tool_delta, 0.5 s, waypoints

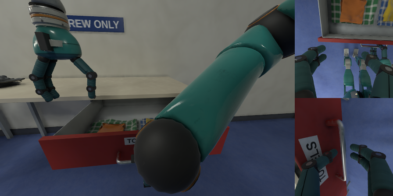R 5 287 221, -7 82 57, 7 58 -81, 29, tips 0 -24 145, 12 22 146, -12 23 146. L -203 80 252, 0 100 1, 100 0 10, 84, tips 0 51 145, 12 -50 147, -12 -50 147. Base. Head -6 20. Camera 984, 0 34 94, 100 0 0

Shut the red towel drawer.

R500500500500500500486t500508500i500493500m500492500 L500500500500500500501t500500500i500500500m500500500 B500500500 E500500
